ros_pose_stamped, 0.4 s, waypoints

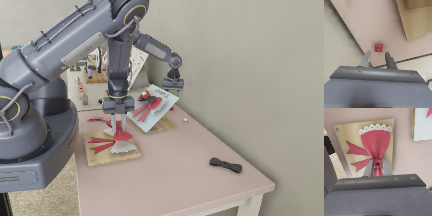R 322 63 71, 0 0 -100, 98 18 0, 25. L 613 412 54, 3 13 -99, -97 26 0, 42. Base. Camera 310 -743 467, 20 91 -36, 98 -19 5
right_pose: {position: {x: 0.3216, y: 0.0630, z: 0.0710}, orientation: {x: -0.639, y: -0.769, z: -0.002, w: 0.001}}
right_gripper: {position: 0.0253}
left_pose: {position: {x: 0.6134, y: 0.4117, z: 0.0541}, orientation: {x: -0.608, y: 0.791, z: 0.043, w: 0.055}}
left_gripper: {position: 0.0423}
base: {forward: 0.0000, left: 0.0000, turn_left: 0.000}

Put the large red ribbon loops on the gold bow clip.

right_pose: {position: {x: 0.3214, y: 0.0627, z: 0.0603}, orientation: {x: -0.636, y: -0.772, z: 0.000, w: -0.001}}
right_gripper: {position: 0.0000}
left_pose: {position: {x: 0.6136, y: 0.4118, z: 0.0544}, orientation: {x: -0.610, y: 0.789, z: 0.039, w: 0.054}}
base: {forward: 0.0002, left: 0.0001, turn_left: 0.000}
